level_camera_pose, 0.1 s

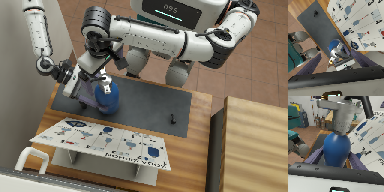R -59 826 332, 89 37 -27, -29 0 -96, 92. L -68 664 334, 0 100 0, -61 0 -79, 128. Base. Camera 931, 9 92 38, 100 -10 0
R485706333589537473471500404092 L483666334500600500439500421128 B500500500

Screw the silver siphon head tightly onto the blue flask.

R485706333589537473471500404087 L483667334500600500479500402128
